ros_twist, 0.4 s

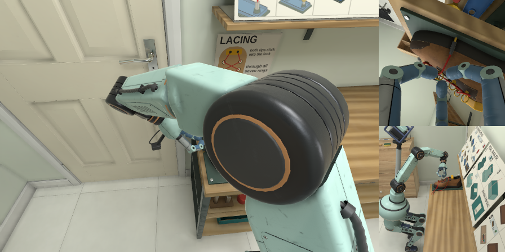R 417 132 907, -9 -78 -62, 98 -17 6, 16, tips 0 -16 133, 13 8 133, -14 8 133. Base. Head -5 46. Camera 91 203 1305, 70 -6 -72, -8 -100 0

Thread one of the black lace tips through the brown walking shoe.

twist: {linear: {x: -0.001, y: 0.007, z: -0.023}, angular: {x: -0.39, y: 0.12, z: 0.43}}
gripper: {position: 0.016}
thumb: {thumb_x: 0.000, thumb_y: 0.000, thumb_z: 0.000}
index: {index_x: 0.000, index_y: 0.000, index_z: 0.000}
middle: {middle_x: 0.000, middle_y: 0.000, middle_z: 0.000}
cmd_vel: {linear: {x: 0.000, y: 0.000}, angular: {z: 0.000}}
head: {pan: 0.00, tilt: 0.00}
